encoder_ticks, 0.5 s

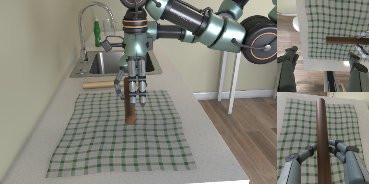R joints 35 -12 59 21 -83 2, 620 -6 100, 12 53 -84, 99 2 15, 25, tips 0 -22 145, 12 21 146, -12 20 146. L joints 41 -11 75 -9 -116 93, 598 159 200, 0 0 -100, 0 -100 0, 126, tips 0 75 145, 12 -74 147, -12 -74 147. Torso joints 902. Base. Camera 618 749 453, -4 -91 -41, -100 5 -2
2447,1908,2718,2285,1098,2074,25,0,-22,145,12,21,146,-12,20,146,2516,1928,2896,1947,731,3107,126,0,75,145,12,-74,147,-12,-74,147,902,0,0,2048

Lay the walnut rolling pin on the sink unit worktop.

2461,1915,2605,2295,1205,2062,10,0,-1,137,12,4,141,-12,4,141,2517,1928,2896,1948,731,3107,126,0,75,145,12,-74,147,-12,-74,147,902,0,0,2048
